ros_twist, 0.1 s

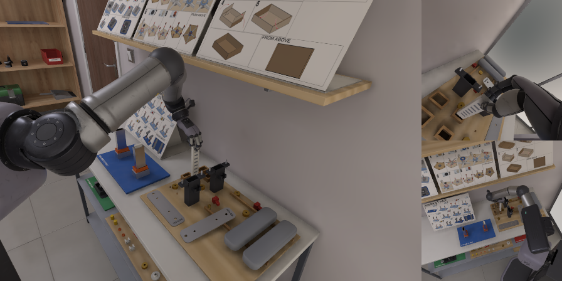R 488 -344 199, 11 -10 -99, -68 -73 0, 7, tips 13 29 105, 20 49 105, 6 49 106, -8 35 48. Base. Camera -299 -484 655, 88 9 -47, 13 -99 5

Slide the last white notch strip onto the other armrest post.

twist: {linear: {x: -0.008, y: 0.000, z: 0.004}, angular: {x: 0.02, y: -0.02, z: 0.00}}
gripper: {position: 0.000}
thumb: {thumb_x: 0.000, thumb_y: 0.000, thumb_z: 0.000}
index: {index_x: 0.000, index_y: 0.000, index_z: 0.000}
middle: {middle_x: 0.000, middle_y: 0.000, middle_z: 0.000}
ring: {ring_x: 0.000, ring_y: 0.000, ring_z: 0.000}
cmd_vel: {linear: {x: 0.074, y: 0.077}, angular: {z: 0.00}}
